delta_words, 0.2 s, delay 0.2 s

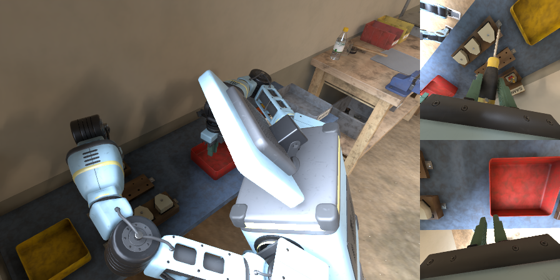R 68 818 817, 0 100 0, 59 0 81, 15. L -257 711 596, 4 98 20, -98 0 18, 33. Base. Camera 973, 5 68 73, 100 -7 0

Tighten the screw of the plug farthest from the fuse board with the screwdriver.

L left 13 up 5 near 19 tipaway 12 ccw 19 close 33 B500500500
